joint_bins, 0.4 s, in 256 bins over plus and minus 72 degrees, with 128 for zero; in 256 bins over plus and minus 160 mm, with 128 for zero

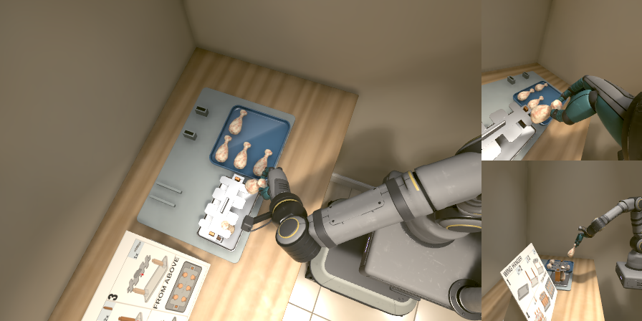R joints -13 11 24 109 122 -75 -34, 471 102 221, 42 -6 -90, 19 -97 15, 7, tips 12 26 104, 13 55 105, 5 37 57. Torso joints 576. Base. Camera 381 303 964, 20 -30 -93, -93 -37 -8

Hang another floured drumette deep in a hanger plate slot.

119 135 131 121 129 119 160 0 129 128 129 128 128 128 128 128 128 128 128 128 128
